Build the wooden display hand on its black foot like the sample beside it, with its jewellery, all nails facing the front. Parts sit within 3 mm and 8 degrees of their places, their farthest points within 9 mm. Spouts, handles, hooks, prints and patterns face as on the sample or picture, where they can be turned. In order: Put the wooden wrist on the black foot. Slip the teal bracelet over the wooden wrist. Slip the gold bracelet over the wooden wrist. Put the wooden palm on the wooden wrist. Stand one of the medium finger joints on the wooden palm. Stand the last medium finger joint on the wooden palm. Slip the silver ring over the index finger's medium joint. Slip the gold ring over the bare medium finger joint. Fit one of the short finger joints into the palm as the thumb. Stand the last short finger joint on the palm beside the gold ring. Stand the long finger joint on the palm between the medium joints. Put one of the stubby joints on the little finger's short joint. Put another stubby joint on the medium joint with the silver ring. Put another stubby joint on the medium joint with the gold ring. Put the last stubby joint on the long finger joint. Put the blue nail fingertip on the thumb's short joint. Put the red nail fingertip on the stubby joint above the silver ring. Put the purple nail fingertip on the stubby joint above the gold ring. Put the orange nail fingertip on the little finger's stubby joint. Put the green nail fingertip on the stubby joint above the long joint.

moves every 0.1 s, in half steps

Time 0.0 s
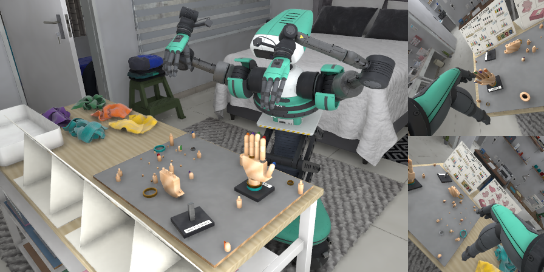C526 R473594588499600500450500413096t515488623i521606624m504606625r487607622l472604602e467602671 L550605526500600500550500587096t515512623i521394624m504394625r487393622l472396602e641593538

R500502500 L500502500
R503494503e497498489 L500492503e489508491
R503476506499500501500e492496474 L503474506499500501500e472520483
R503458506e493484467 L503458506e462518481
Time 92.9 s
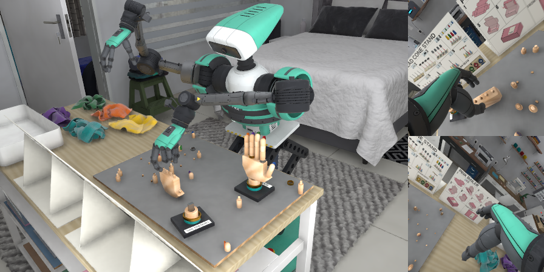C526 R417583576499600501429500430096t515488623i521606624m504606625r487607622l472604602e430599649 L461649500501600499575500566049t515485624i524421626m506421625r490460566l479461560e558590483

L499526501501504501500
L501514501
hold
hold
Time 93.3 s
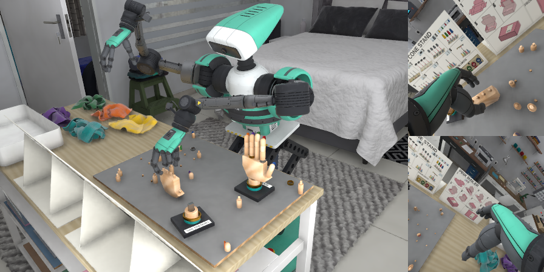C526 R417583576499600501429500430096t515488623i521606624m504606625r487607622l472604602e430599649 L461651500500600499576501565049t515485624i524421626m506421625r490460566l479461560e558592482

hold
L501516499t500497500i500503500m500503500
L501530499t500495500i500505500m500505500
L503538500500498500500i500505500m500505500e496506499
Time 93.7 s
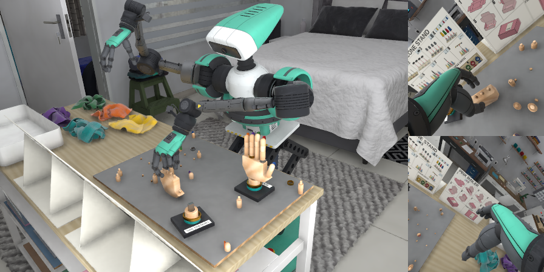C526 R417583576499600501429500430096t515488623i521606624m504606625r487607622l472604602e430599649 L461654500500600499576501565044t515483624i524424626m506423625r490460566l479461560e557593482

L501536501t500496500i500506500m500505500e494506500
L501528501t500497500i500506500m500505500e497502500
L500516500t500497500i500506500m500505500
L501508501t500497500i500506500m500505500
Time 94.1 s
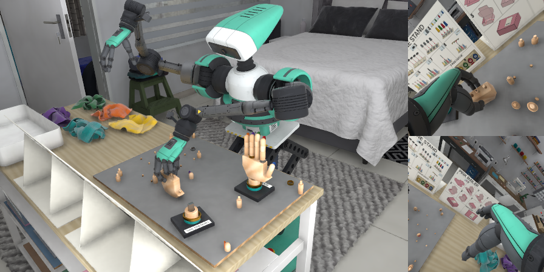C526 R417583575499600501429500430096t515488623i521606624m504606625r487607622l472604602e430599648 L461660500500600499575501566032t515478624i524432626m506431625r490460566l479461560e556594482

Lt500496500i500506500m500505500
Lt500496500i500506500m500505500
Lt500496500i500501500m500505500
Lt500496500m500505500
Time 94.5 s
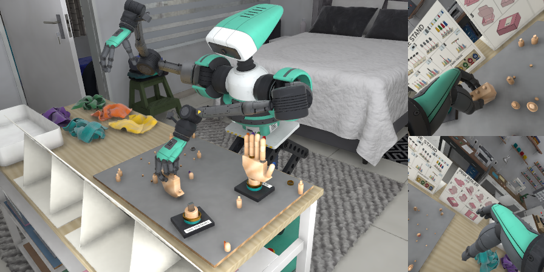C526 R417583575499600501429500430096t515488623i521606624m504606625r487607622l472604602e430600648 L461660500500600499575501566025t515475624i524436626m506436626r490460566l479461560e556594482

Lt500495499i500505499m500503499
Lt501484495i499512496m500508496r500500498l500500498
Lt502473490i498517494m499513493r500500497
Lt503470489i497517494m499514493r500500497l501500497
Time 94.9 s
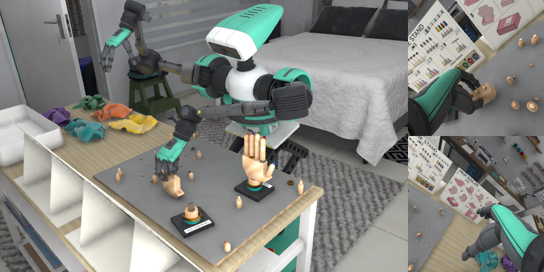C526 R417583575499600501429500430096t515488623i521606624m504606625r487607622l472604602e430600648 L461660500500600499575501566021t515474624i524438625m506437625r490460563l479461558e556594482

L500502500t503470489r500500497
L500498500r500500497l501499498
L500482500500502500500i497517494r500500497l500500498
L500462497500508500500r500500497l500500498
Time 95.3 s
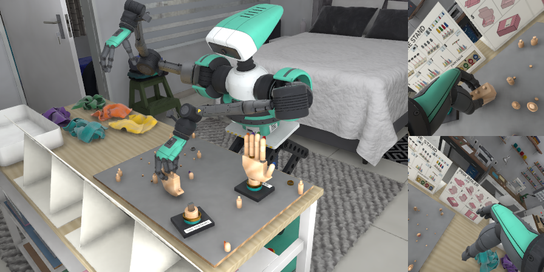C526 R417583575499600501429500430096t515488623i521606624m504606625r487607622l472604602e430600648 L461657500500600499576501565021t515473624i524438626m506437625r490460560l479460555e557594482

L503454494500520500500
L506458492500532500500t504470489r500499497l500499498
L509462483499538501500
L512466475499538501500
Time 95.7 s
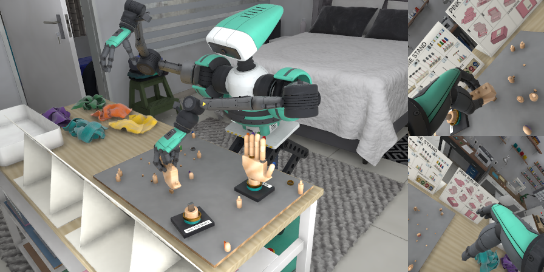C526 R417583575499600501429500430096t515488623i521606624m504606625r487607622l472604602e430600648 L462648497499600499589501546021t515473624i523438626m506437625r490459557l479460553e563593480

L514472469500538500500r499499499l500499498
L517480466500540500500e542508495
L520484463500540500500e540510495
L521486462500540500500r500498499e537512495
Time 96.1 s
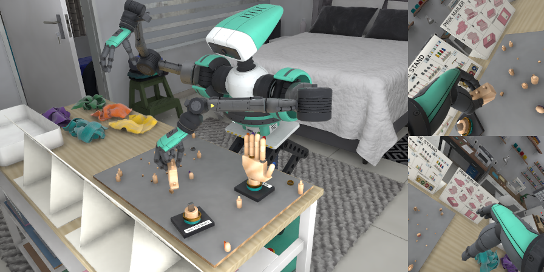C526 R417583575499600501429500430096t515488623i521606624m504606625r487607622l472604602e429600648 L466644490500600499598501519021t515473624i523438626m506437625r490458556l478459551e572595479

L520486461500540500500
L519486462500540500500
L520488463500540500500
L520488463500540500500
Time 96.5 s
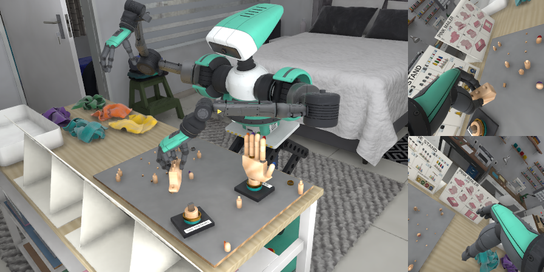C526 R417583575499600501429500430096t515488623i521606624m504606625r487607622l472604602e430599649 L470641483499600500600501490021t515473624i523438626m506437625r490457556l478459551e577599478

L519488462497540500500
L519486462497540500500
L520486463500540500500
L520486463500540500500
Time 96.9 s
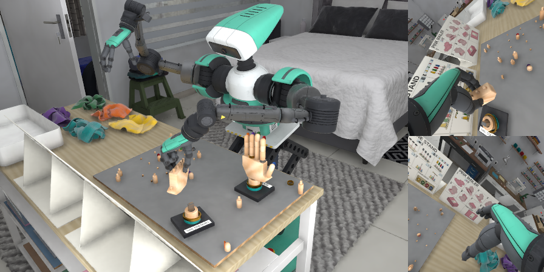C526 R417583575499600501429500430096t515488623i521606624m504606625r487607622l472604602e430599649 L474638475499600500593501462021t515473624i523438626m506437625r490457556l478459551e577602477

L519488462500540500500
L519486462499540499500e473496501
L519486465499540499500e469490503
L519486465499540499500
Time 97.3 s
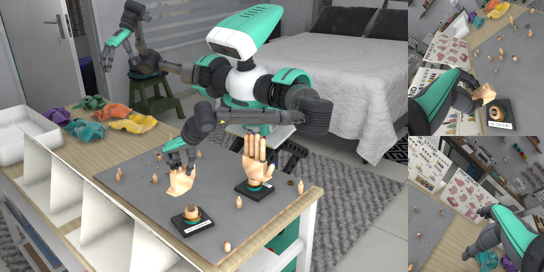C526 R417583575499600501429500430096t515488623i521606624m504606625r487607622l472604602e430600648 L477635468499600500580500440021t515473624i523438626m506437625r490457556l478459551e572603477

L519490462500540500500
L520498463500540500500
L517510469500538500500
L511522477499534499500
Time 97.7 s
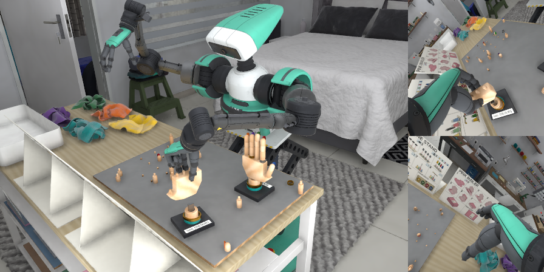C526 R417583575499600501429500430096t515488623i521606624m504606625r487607622l472604602e430599648 L481635460499600501558501418021t515473624i523438626m506437625r490457556l478459551e564604478

L507528487499524499500
L503524494499514499500
L501518499
L501512501
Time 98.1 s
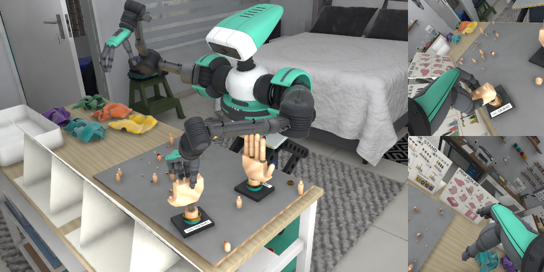C526 R417583575499600501429500430096t515488623i521606624m504606625r487607622l472604602e430600648 L482639458500600500550500413021t515473624i523438626m506437625r490457556l478459551e560606478

hold
hold
L500500500
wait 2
L501500501499498499500
L500502503500496497500
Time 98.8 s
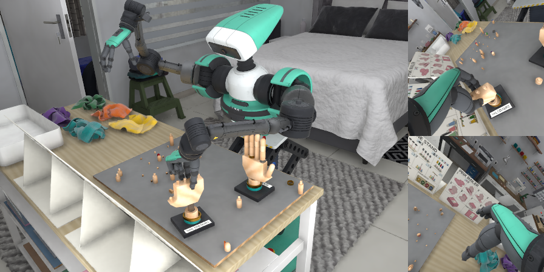C526 R417583575499600501429500430096t515488623i521606624m504606625r487607622l472604602e430600648 L482639459500600500550500414021t515473624i523438626m506437625r490457556l478459551e560606478

L500506503500496497500
L501510501
L503512500
L501512501
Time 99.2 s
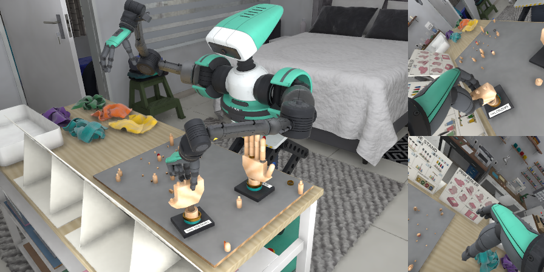C526 R417583575499600501429500430096t515488623i521606624m504606625r487607622l472604602e430600648 L482641459501600500552499415021t515473624i523438626m506437625r490457556l478459551e560606478

L501510501
L500514500m500513495
L500516500
L500518500
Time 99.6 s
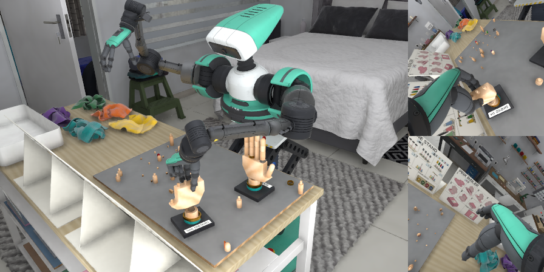C526 R417583576499600501429500430096t515488623i521606624m504606625r487607622l472604602e430600648 L482642459501600500552499415021t515473624i524438626m507437625r490457556l478459551e561607478

L500502500
hold
L499500499
hold
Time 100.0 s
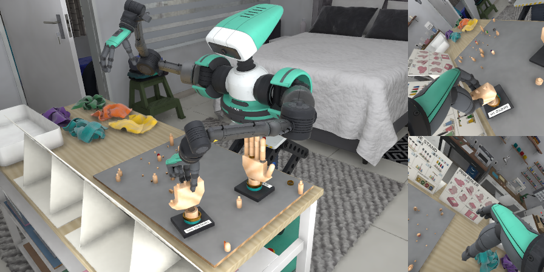C526 R417583575499600501429500430096t515488623i521606624m504606625r487607622l472604602e430600648 L482642459502600500552499415021t515473624i524438626m507437625r490457556l478459551e560607478

hold
hold
L501514501t505468487i497518493m498514493
L501526501t505467487i497519493m498515493
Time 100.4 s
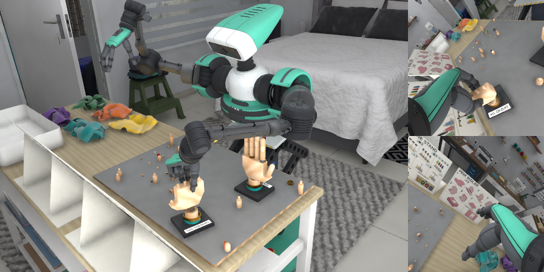C526 R417583576499600501429500430096t515488623i521606624m504606625r487607622l472604602e430599648 L482642459501600500552499415021t515473624i523438626m506437625r490457556l478459551e561607478

L501532501500500497500t505466486
L501534499
L500534497
L500534497
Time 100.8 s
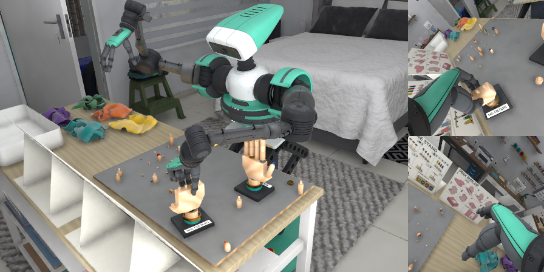C526 R417583576499600501429500430096t515488623i521606624m504606625r487607622l472604602e430600649 L482645459502600500552499415020t515473624i523437626m505437625r490457556l478459551e561609478

L500532497
L501530499
L501528499
Lt504467487m500515493
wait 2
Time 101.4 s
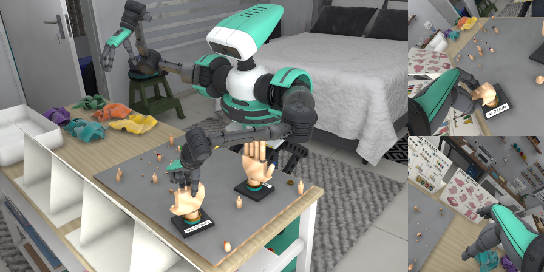C526 R417583576499600501429500430096t515488623i521606624m504606625r487607622l472604602e430600649 L482647459501600500552499415020t515473624i523438626m506438624r490457556l478459551e561610478

L501514499
L501502499
L501500499
hold
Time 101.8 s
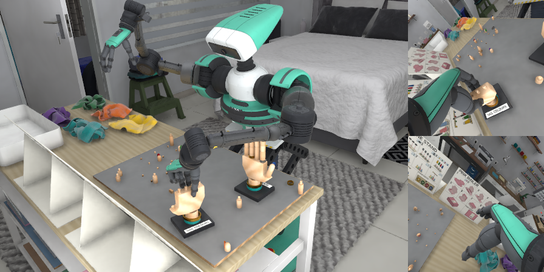C526 R416583575499600501429500430096t515488623i521606624m504606625r487607622l472604602e430600648 L482646459502600500552499414021t515473624i523438626m506438625r490457556l478459551e561609478

hold
L500502500
hold
Lt502474491i498515495m499512495
Lt501491498i499505499m500504499
Lt500501500i500499500m500499500
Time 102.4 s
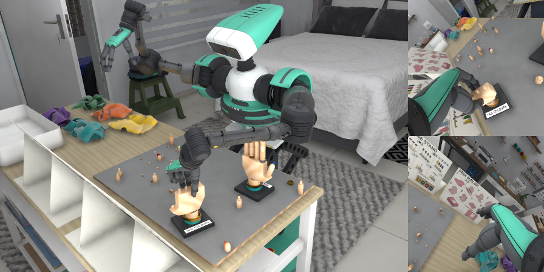C526 R417583576499600501429500430096t515488623i521606624m504606625r487607622l472604602e430599648 L482646459502600500552499415022t515474624i523437626m506437625r490457556l478459551e561609478

Lt500501500i500499500
Lt500501500i500498500m500498500
Lt500501500i500498500m500498500
Lt500505500i500493500m500495500r500501501l500501501
Lt500508500i500490499m500491500r500501502l501502503
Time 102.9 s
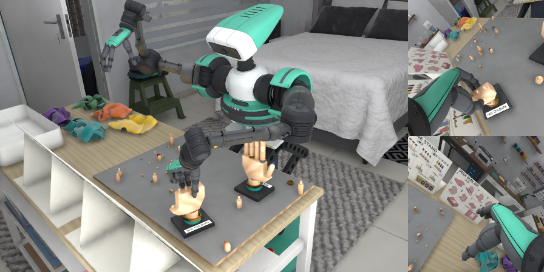C526 R417583575499600501429500430096t515488623i521606624m504606625r487607622l472604602e430599648 L482646459502600500552499415029t515477624i524433626m506433625r490457556l478459551e561609478

Lt500505500i500492499r500502506l501502505
Lt500501500r500501504
Li500499500r500501507
Ll500499503
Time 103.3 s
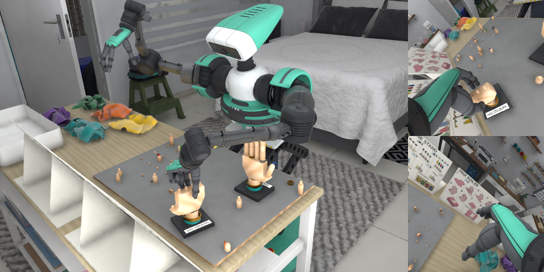C526 R417583575499600501429500430096t515488623i521606624m504606625r487607622l472604602e430599648 L482646459502600500552499415041t515481624i524425625m506426625r490459562l479461556e561609478

Lr500501503
Lr500500501l500500502
L501498501r500500501
L501478501l500500501
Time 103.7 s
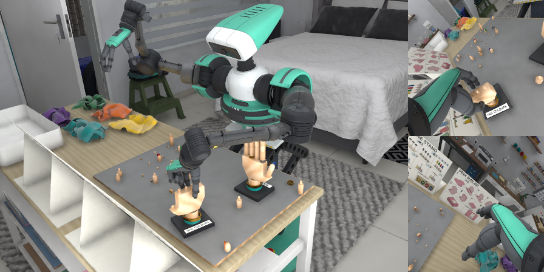C526 R417583575499600501429500430096t515488623i521606624m504606625r487607622l472604602e430600648 L482646459502600500552499415041t515481624i524425625m506426625r490460566l478461558e561609478

L499456499l500500501
L492450497500500503500e482470507
L484460496499500504500
L497478500500500503500
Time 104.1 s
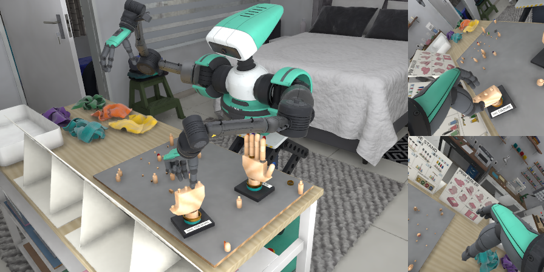C526 R417583576499600501429500430096t515488623i521606624m504606625r487607622l472604602e430599649 L480637458501600500552499415041t515481624i524425625m506426625r490460566l478461559e558605479

L513498504501500501500
L516504504
hold
hold
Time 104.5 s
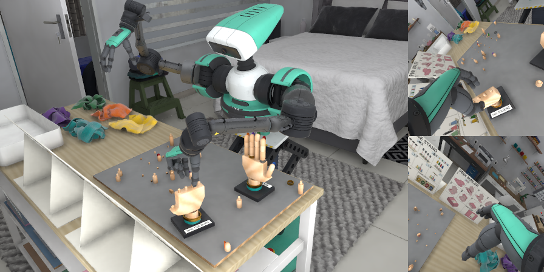C526 R417583575499600501429500430096t515488623i521606624m504606625r487607622l472604602e430599649 L482636459500600500552500415041t515481624i524425625m506426625r490460566l478461559e561605478

hold
hold
Lt500503501i500496501m500504498
Lt499512502i497485502m499517487
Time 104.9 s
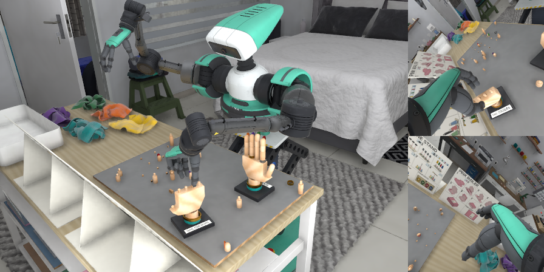C526 R417583575499600501429500430096t515488623i521606624m504606625r487607622l472604602e430599649 L482636459500600500552500415041t515482624i524424626m506427625r490460566l478461559e560605478

Lt500523500i496476500m499529468
Lt500526498i494476497m500523459
Lt500519497i494485496m501511466
L500502500i496493498m501502486
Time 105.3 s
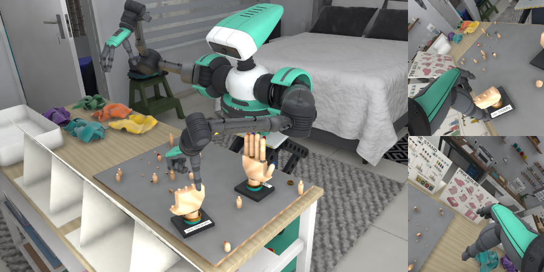C526 R417583575499600501429500430096t515488623i521606624m504606625r487607622l472604602e430599649 L482636459500600500552500415068t515509624i517397624m506456581r490460566l478461559e560605478

Lt500503499m500501494
Lm500500496
hold
L504500501t500493502i499503501
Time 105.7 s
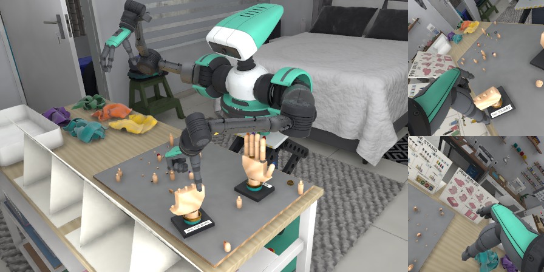C526 R417583575499600501429500430096t515488623i521606624m504606625r487607622l472604602e430599649 L482636459500600500552500415072t515512623i515394624m506456574r490460566l478461559e560605478

L521494502t500487502i499508502
L544486499499498501500t501485501i500511501
L572488499500496503500t500489500i500512501
L595494499501496501500t500491500i500511500
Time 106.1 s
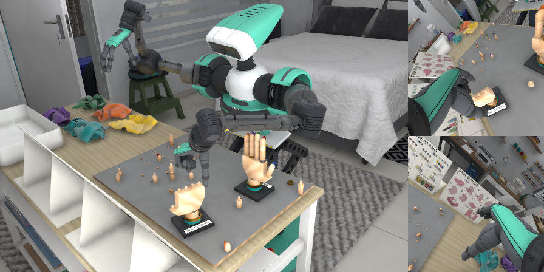C526 R416583575499600501429500430096t515488623i521606624m504606625r487607622l472604602e430599649 L488634459499600499553500415053t515498625i515405626m506456574r490460566l478461559e570605477

L606500499503496500500t500489500i500511500e600504499
L606500502503496500500t500488500i500510500e600502508
L606500508503496500500t500490500i500511500
L606500514503496500500t500491500i500512500
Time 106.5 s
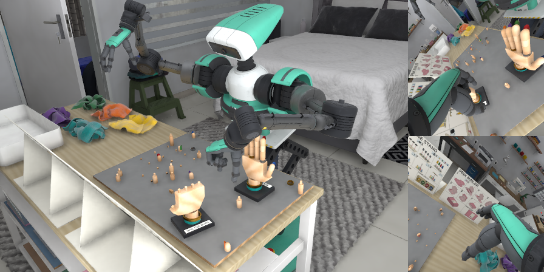C526 R417583575499600501429500430096t515488623i521606624m504606625r487607622l472604602e430599649 L512634459498600500556501417031t515484625i515420626m506456574r490460566l478461559e592607478

L606500522t500496500i500508500
L604500526503498500500t500493498i501509498m500500499r500500499
L600500533503496500500t500500499i500503500m500500501r499500500
L599500538503496500500t500499500i500502500m500500501r499500500
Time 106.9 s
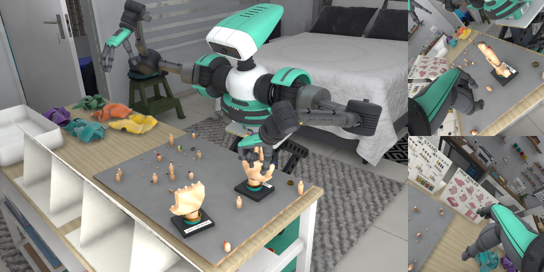C526 R417583575499600501429500430096t515488623i521606624m504606625r487607622l472604602e430599649 L533633464497600501558502418018t515477624i516431625m506456573r490460566l478461559e612610486

L596500546503496500500t501487498i501513497m500500499r500500498l501500499
L593500552503496500500t500500501i500501500m500500501r501500500l501500500
L590500557503496500500t500497500i500503500m500500501e574518564
L586502561t499505501i499493502m500500501r500500501e566522570
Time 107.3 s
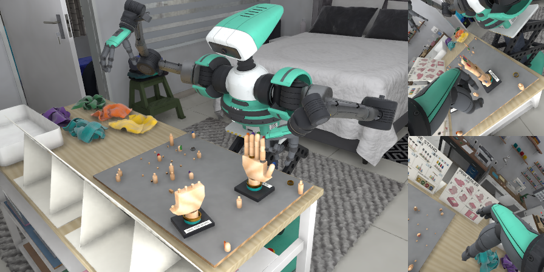C526 R417583575499600501429500430096t515488623i521606624m504606625r487607622l472604602e430599649 L553633475497600502560503420013t515474624i516435625m506457574r490460566l479461559e629613499

L582512563503496500500t500502500e562524577
L576526563503496500500e559522585
L562554554504496501500e549522584
L544578541e535520572
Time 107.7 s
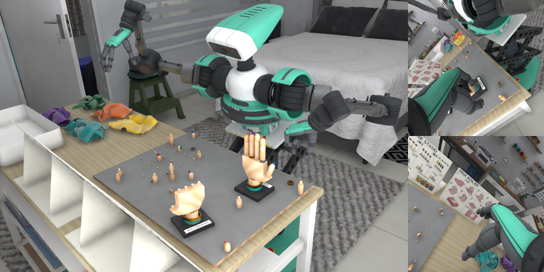C526 R417583576499600501429500430096t515488623i521606624m504606625r487607622l472604602e430599648 L568638487496600502562505422017t515475624i515431626m506457574r490460566l479461559e641618516

Re500496497 L522590523503498500500e524512553
L507584510503498500500e513506530
L500564503e507502516
L500548503500498500500e501498504
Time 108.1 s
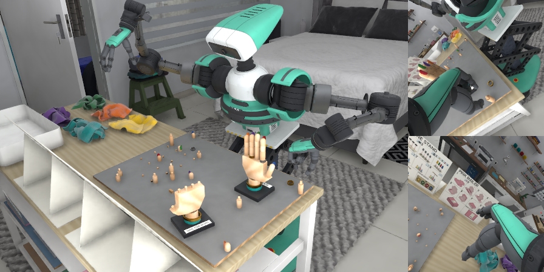C526 R417583576499600501429500430096t515488623i521606624m504606625r487607622l472604602e430599648 L571655491495600504563506423017t515476624i515431626m506457574r490460566l479461559e644620524

Re499496496 L499528501e501500504
L499512501
hold
hold
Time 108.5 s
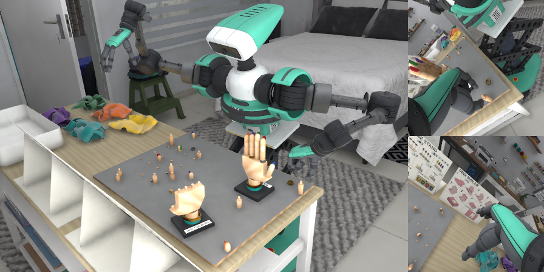C526 R417583576499600501429500430096t515488623i521606624m504606625r487607622l472604602e430600649 L571659491495600504564506423017t515476624i515431626m506457574r490460566l479461559e645620525

hold
hold
L500512500t500497500i500504499
L499524499501500499500t500495500i500506499
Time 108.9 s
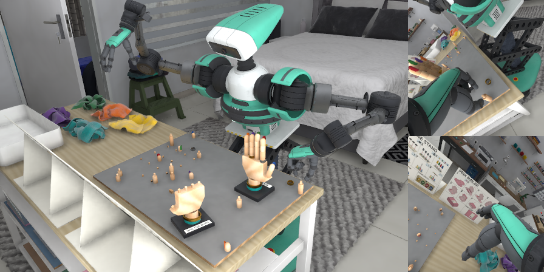C526 R417583576499600501429500430096t515488623i521606624m504606625r487607622l472604602e430599648 L571660491495600504564506423014t515474624i515433625m506457574r490460566l479461559e645620525

L499530499t500495500i500506500
L500528497t500496500
L501520499t500496500i500504500
L500514500i501505500
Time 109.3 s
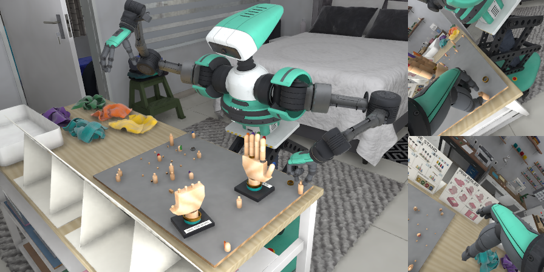C526 R417583575499600501429500430096t515488623i521606624m504606625r487607622l472604602e430599648 L571664490496600505564506423006t515469624i515439625m506457574r490460566l479461559e645619524

Lt500496500i501505500
Lt500496500i501505500
Lt500496500i500505500
Lt500496500i500505500
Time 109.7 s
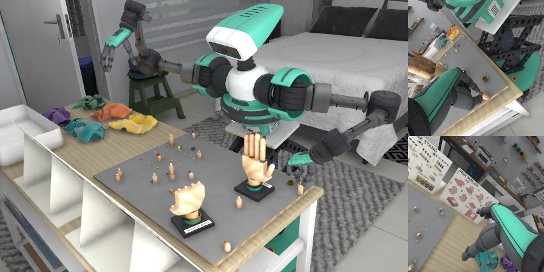C526 R417583575499600501429500430096t515488623i521606624m504606625r487607622l472604602e430599648 L570665490496600505564506423000t515465624i516444626m506457574r490460566l479461559e645619524

Lt500499500
Lt500496499i501505498m500500499r500500499
Lt501491497i502509496m500500497r500500497l500500497
hold
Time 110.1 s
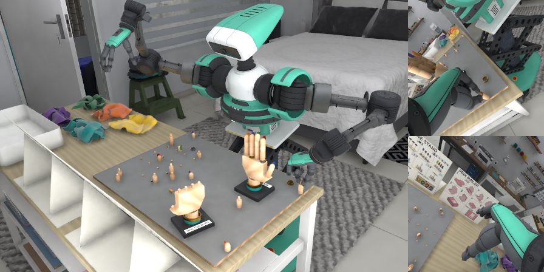C526 R417583576499600501429500430096t515488623i521606624m504606625r487607622l472604602e430599648 L570665490496600505564506423000t515464624i517446625m506457573r490460565l479461558e645619524

Lt500489497i501509497m500500497r500500497
Lt500490497m500500497r500500497l501499498
L500498500t500494498i501507498m500500497l501499498
L500476500t500497499i501505498m500500497r500500497l500500498
